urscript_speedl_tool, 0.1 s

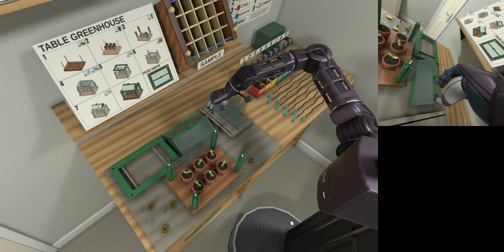R 131 740 644, -1 100 2, -99 -1 -14, 20, tips 12 23 105, 20 56 105, 6 56 105, -9 34 55, -18 32 50. Base. Camera 926, 1 80 60, 100 -2 0

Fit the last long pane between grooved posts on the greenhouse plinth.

speedl(in_tool([-0.101, -0.087, 0.012, 0.05, 0.03, -0.71]), a=5)
rq_move(191)
set_thumb([0.000, 0.000, 0.000])
set_index([0.000, 0.000, 0.000])
set_middle([0.000, 0.000, 0.000])
set_ring([0.000, 0.000, 0.000])
set_little([0.000, 0.000, 0.000])
set_base([0.000, 0.000, 0.00])
